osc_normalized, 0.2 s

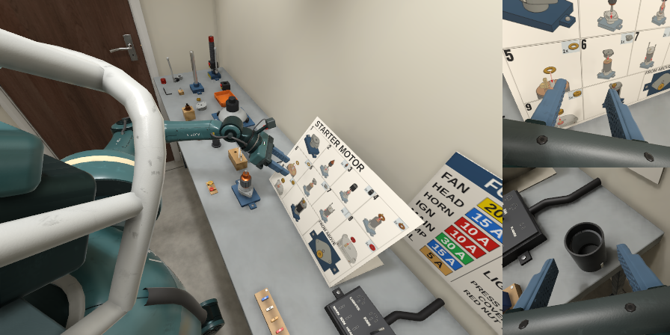R 607 -338 76, 29 75 -59, 93 -37 -1, 74. L 495 334 163, 71 -41 -57, -50 -86 0, 49. Base. Camera 190 -96 673, 28 64 -71, 93 -37 3

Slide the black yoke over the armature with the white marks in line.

[0.000, -0.003, 0.000, 0.000, 0.000, 0.000, -0.35, 0.000, 0.000, 0.000, 0.000, 0.000, 0.000, 0.10, 0.000, 0.000, 0.000]
